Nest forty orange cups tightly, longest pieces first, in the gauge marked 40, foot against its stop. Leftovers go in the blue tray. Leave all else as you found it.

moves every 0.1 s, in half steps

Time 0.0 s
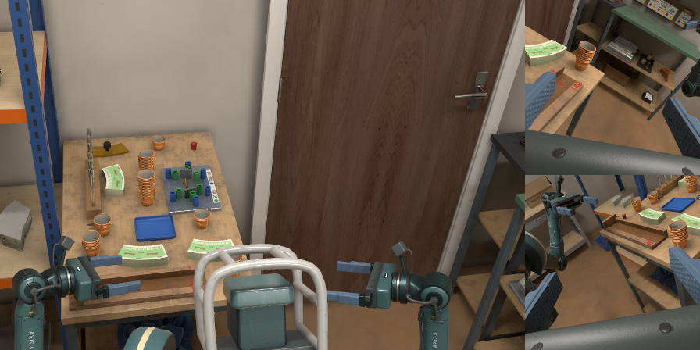C536 R557763514406520528531517593110e619823479 L446774524586521546550481415110e403829461

hold
R500496500 L500498500
R500488500e500490500 L500490500e500490500
R500478500e499478498 L500478500e500478500
R500468500e499468498 L500466500e502466499
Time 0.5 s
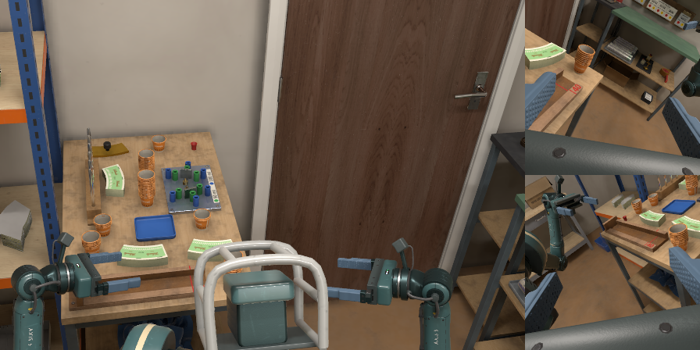C536 R557759514406520528531517593110e619820480 L446771524586521546550481415110e403826461

R500460500e500458500 L500458500e500458500
R500450500e502450503 L500450500e495452503
R500446500e504448507 L500448500e493450504
R500454500e502454503 L500454500e497456502
R500458500e500458500 L500456500e501458502
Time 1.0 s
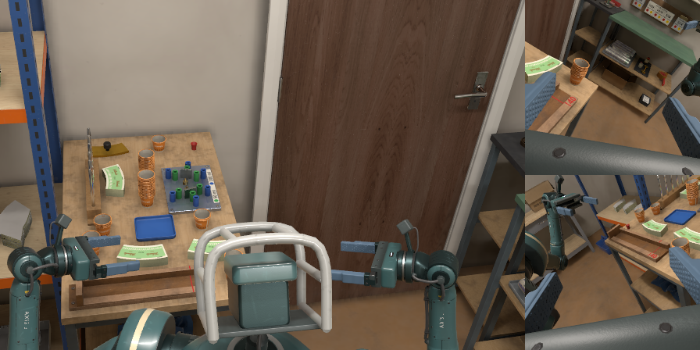C536 R557746514406520528531517593110e620808481 L446758524586521546550481415110e402814462

R500460500e499460498 L500458500e502458499
R500456500e500458500 L500458500e500458500
R500460500e500460500 L500460500e502460499
R500460500e500460500 L500458500e500460500
R500460500e499460498 L500460500e502460499
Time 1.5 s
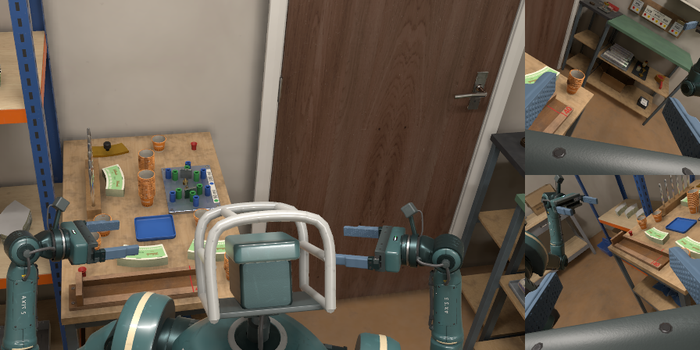C536 R557735514406520528531517593110e620797480 L446747524586521546550481415110e402803462

R500458500e500458500 L500460500e502460499
R500458500e500458500 L500458500e500458500
R500458500e500458500 L500458500e500458500
R500458500e499458498 L500458500e502458499
R500458500e499458498 L500458500e502458499
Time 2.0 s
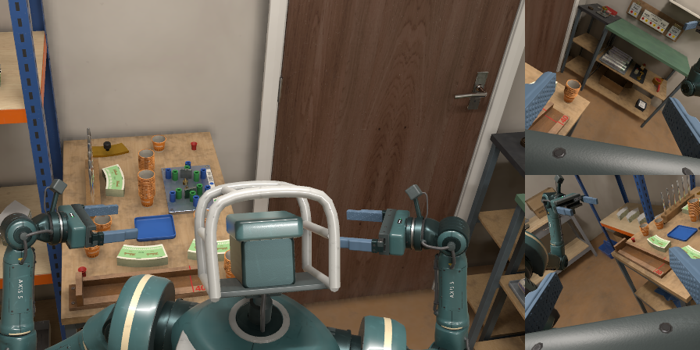C536 R557724514406520528531517593110e620785480 L446736524586521546550481415110e402792462

R500458500e500458500 L500458500e500458500
R500458500e500458500 L500458500e500458500
R500458500e500458500 L500458500e500458500
R500462500e499462498 L500462500e502460499
R500468500e497468495 L500468500e506466494
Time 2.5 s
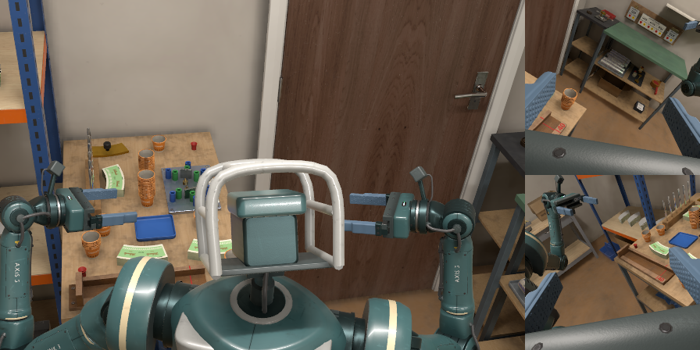C536 R557713514406520528531517593110e620774480 L446725524586521546550481415110e402781462

R500480500e498478492 L500480500e508476493
hold
R500498500
hold
hold
hold
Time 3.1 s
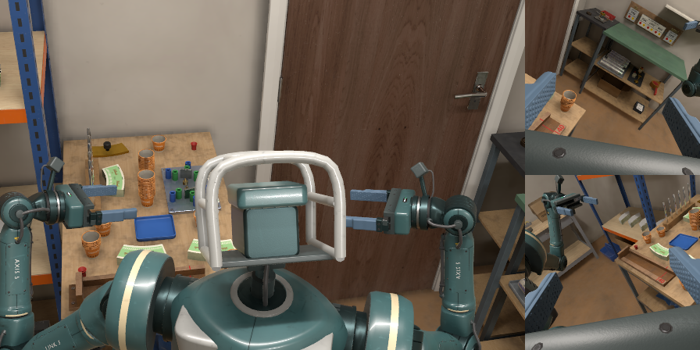C536 R557711514406520528531517593110e619772479 L446723524586521546550481415110e403778461

L500498500
B500498502
B501496505
B502494509
B503493512
B503491515
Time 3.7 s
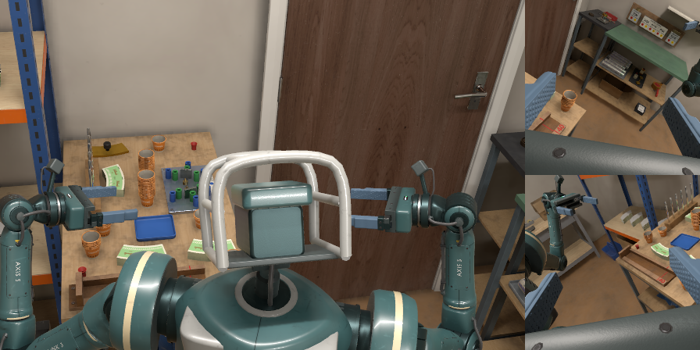C536 R557711515405520525529517594110e621772482 L447723522585521548552481417110e405778459

B503488517
B504486520
B505484523
B505483526
B506481529
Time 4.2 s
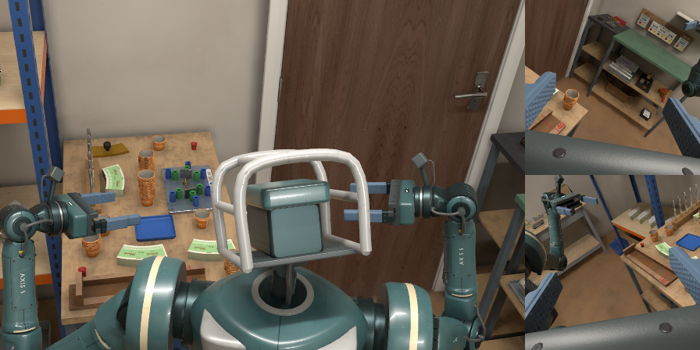C536 R559711519404520518521517596110e624771491 L448723518581521555558481421110e411778451

B506479532
B507477534
B507476536
B508474539
B509473542
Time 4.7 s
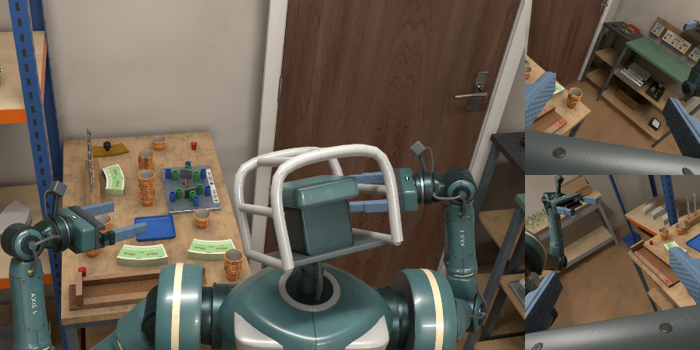C536 R560711526402520505509517598110e629771507 L450723511573521565568481429110e422778440

B510471544
B510469546
B510468548
B511467550
B511466551
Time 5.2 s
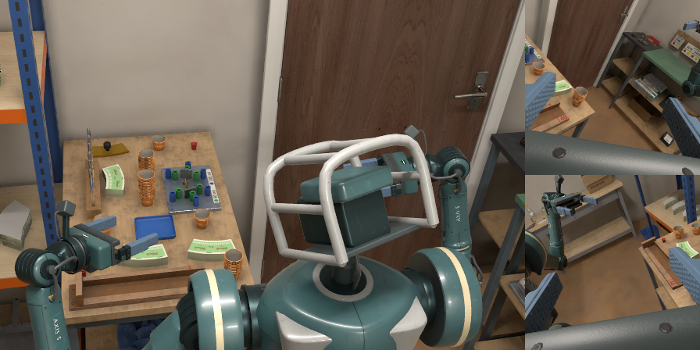C536 R561711536403520488492517598110e632771529 L455723502561521576579481442110e440778427

B511465552
B512465554
B513464556
B513462558
B513461558
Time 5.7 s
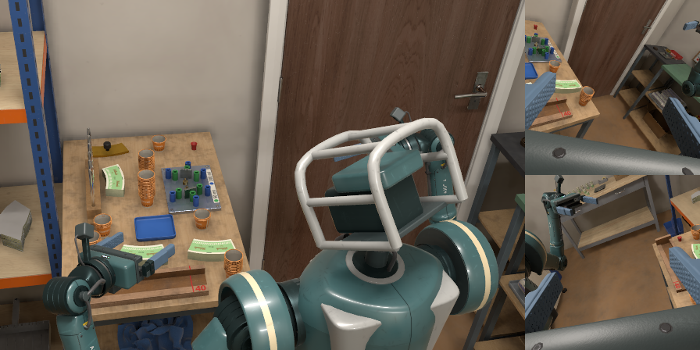C536 R559711548407520469472517594110e630771555 L462723493545521587589481459110e463778416

B513461559
B513460560
B513460561
B514459562
B514460562
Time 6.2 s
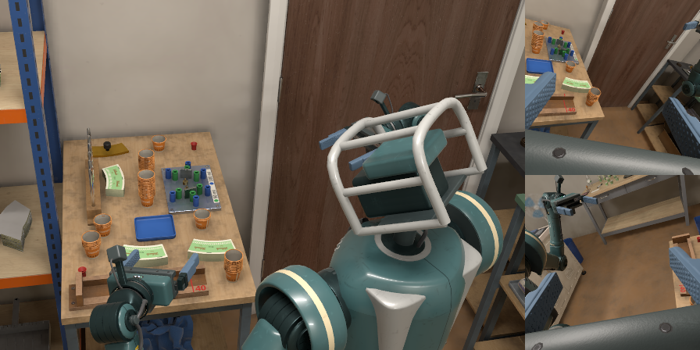C536 R555711559416520449452517586110e622771582 L473723484524521595596481480110e490778410

B514459562
B514459562
B514459562
B514460562
B514459562
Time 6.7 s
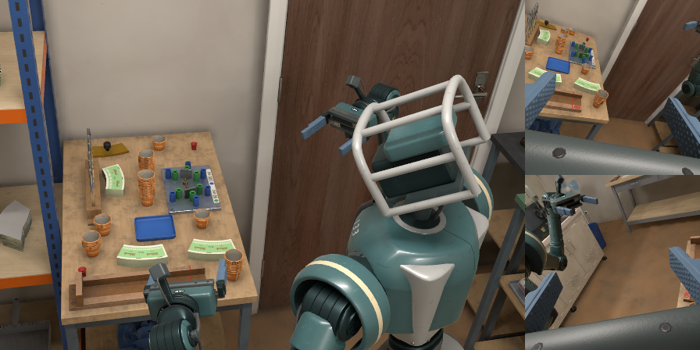C536 R547711570430520431433517573110e608771608 L485723479502521598598481502110e519778410

B513459561
B513460560
B513461559
B513462559
B513463557
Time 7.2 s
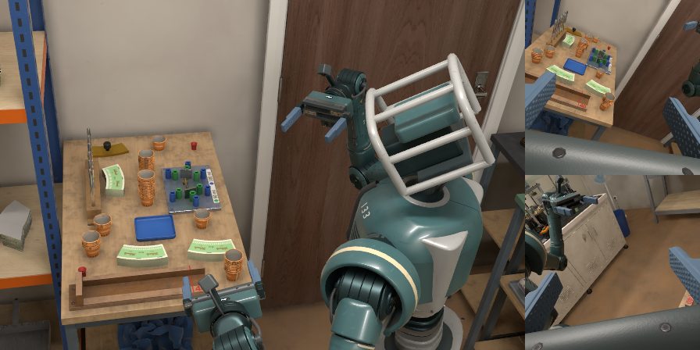C536 R538711579447520417419517556110e589771630 L498723476480521596595481524110e546778417

B513463556
B512464555
B511464554
B511465552
B511467550
